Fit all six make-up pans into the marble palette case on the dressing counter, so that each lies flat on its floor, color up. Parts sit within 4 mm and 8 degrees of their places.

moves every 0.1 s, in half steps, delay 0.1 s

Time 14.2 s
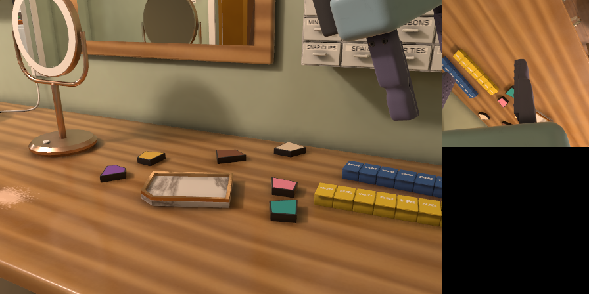C520 R533520320534594495424524439072e453432290

hold
R498502507499498499500
R497506520494496497500
R492512538489494494500
R487518556482490490500
R481522576479486487500
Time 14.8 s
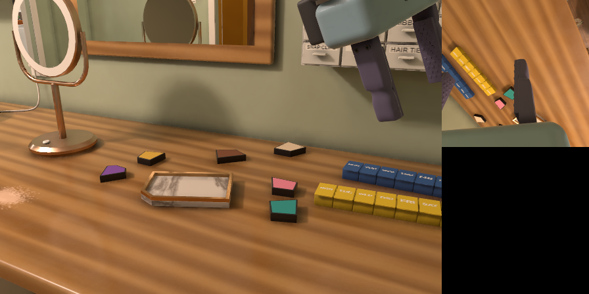C520 R531522325537592491427523435072e454432292

R478526590478482485500
R477530596478480482500
R477530598481478482500
R476530600482478484500
R477530598483478485500
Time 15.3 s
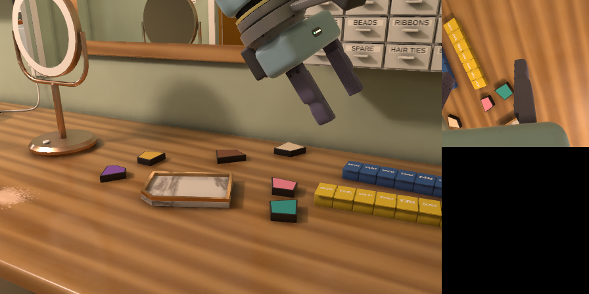C520 R525530353554582481445518418072e457438314

R477532601485478487500
R477532601486476488500e511536570
R476532600488476490500
R476532600490476490500
R477534601492476491500
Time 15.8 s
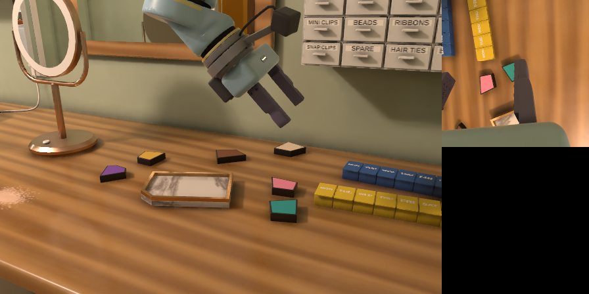C520 R518539380566573485466512407072e458448333

R477532601492476494500
R477532601492476497500
R477534601493474498500
R477534601496474501500
R477532601494474503500e504552548
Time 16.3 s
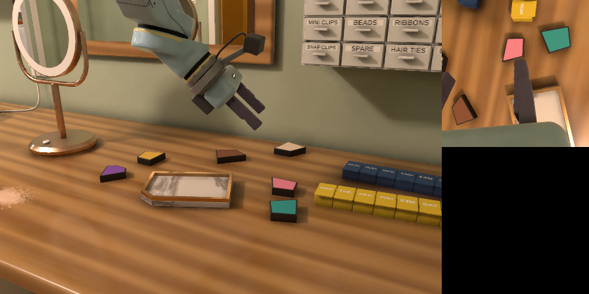C520 R512548408571571496489505401072e457461350

R477532601496476504500e506558547
R477534601496476507500e504560545
R480530590496478507500
R487522570496482507500
R492514544497488506500
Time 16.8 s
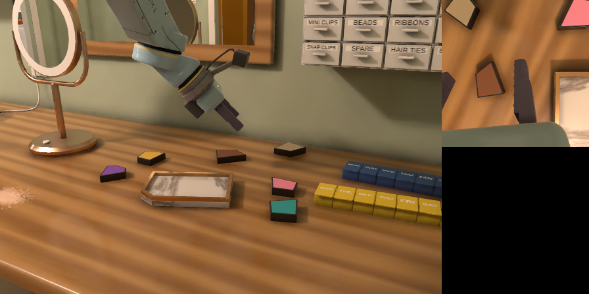C520 R507555431567574506508500400072e458474360

R497506517
hold
hold
R500502500
R495522510
R490544518500500500484
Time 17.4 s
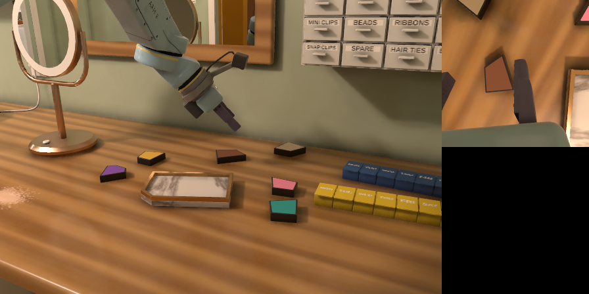C520 R506557436565575508511500401072e458479364

R488554519
R492542515501500501500
R495526510
hold
hold
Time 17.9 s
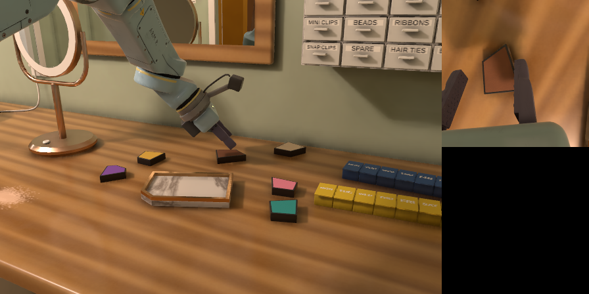C520 R504567440565576508511500401056e458486368

hold
hold
hold
R500514500
R499528501
R499528501
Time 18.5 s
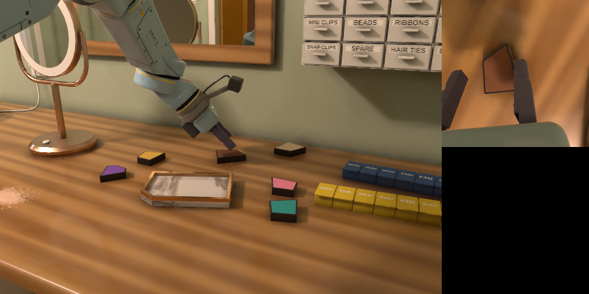C520 R504569440565576508512500401056e458488369

R499518501500500500494
R501508501
R500504503
hold
hold
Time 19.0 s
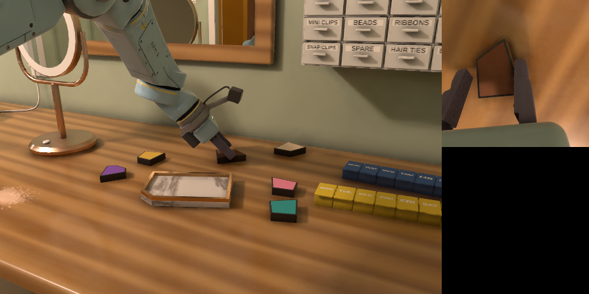C520 R504573440565576508512500401050e458490370

R501500501500500500491
hold
R500500500
hold
R500500500499500499497
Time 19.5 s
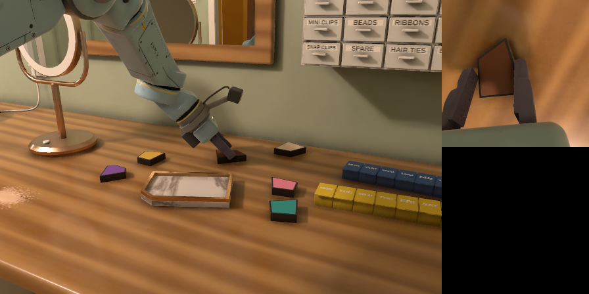C520 R504573441565576508512500401043e458490370

hold
R500500500500500500500
hold
hold
R501488499500496500500
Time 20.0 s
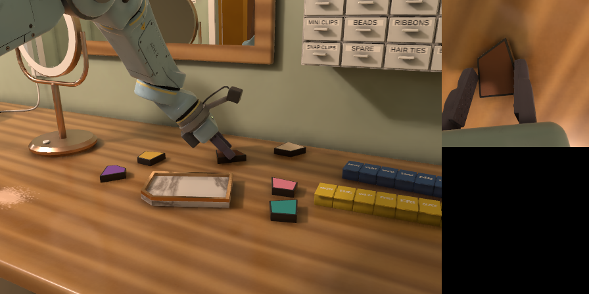C520 R504573440565576508512500401043e458490370

R500474497500492500500
R499466493500484500500e512464478
R499468493500476500500
R499472490500468500500
R497476489500464500500
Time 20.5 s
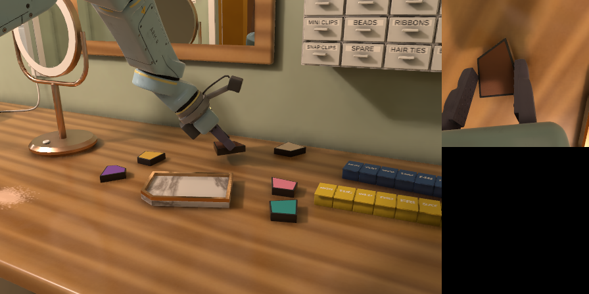C520 R504566439563575517526500404043e460480363

R497482489500464500500
R499484490501462501500
R499486490501462501500
R497488489500464500500
R496490490500462500500
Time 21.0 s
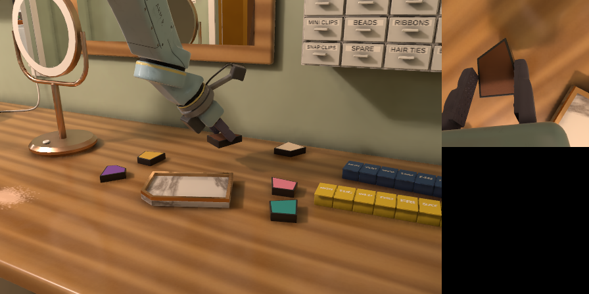C520 R503561436555575537555500417043e464472356

R496492490500462500500e528482465
R496494490499464501500e531486466
R496494490499464501500
R495494491500462500500
R495494491501462501500
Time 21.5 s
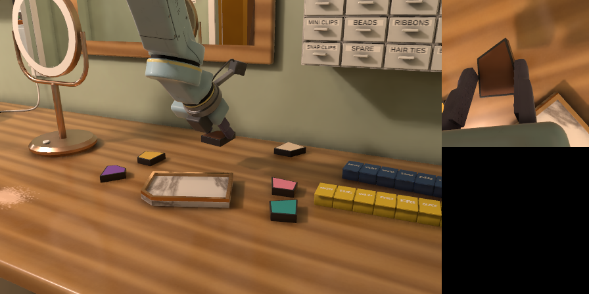C520 R502559433537575554583499444043e471467345

R495496491501462501500
R495496491500462500500
R493498490500464500500
R492498491500462500500
R495500489500462500500
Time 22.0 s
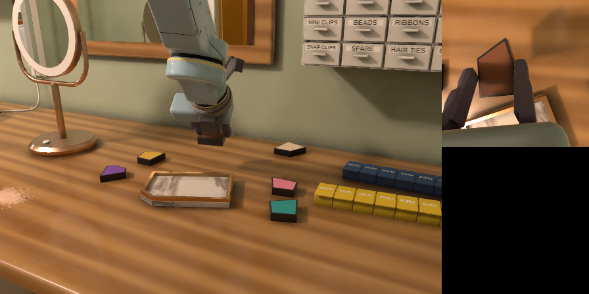C520 R500558431516575564597500477043e473465341

R490498493500462500500
R492500491499464501500
R490500490499464501500
R488500490501462501500
R490500490501462501500
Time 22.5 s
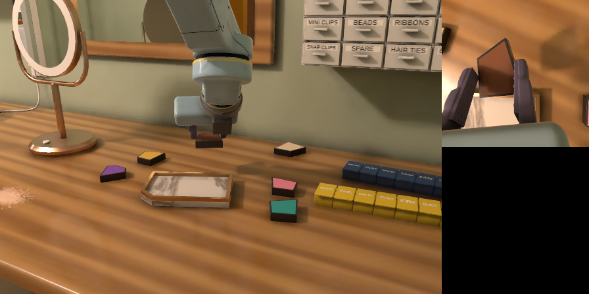C520 R497558428492575565599500512043e475466341

R490500490500462500500
R489502491500462500500
R488502490500462500500
R488502490500462500500
R488502490499462501500
